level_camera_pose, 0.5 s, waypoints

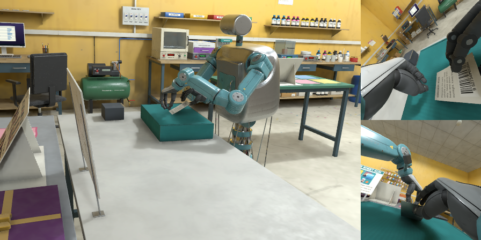R 51 427 1913, -64 44 -62, -59 -80 4, 15, tips 15 31 124, 21 62 126, 4 62 125. L -45 451 1867, -6 100 4, 80 7 -59, 4, tips 15 -37 125, 21 -56 125, 4 -57 125. Base. Camera 568, 1 27 96, 100 -5 0
R513607728436544438441420504015t500500500i500500500m500500500 L489613717494600504580507441004t500500500i500500500m500500500 B500500500

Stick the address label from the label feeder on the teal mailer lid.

R507607726436544438441420504015t500500501i500501500 L483613714494600504580508441004i500499500 B477500500
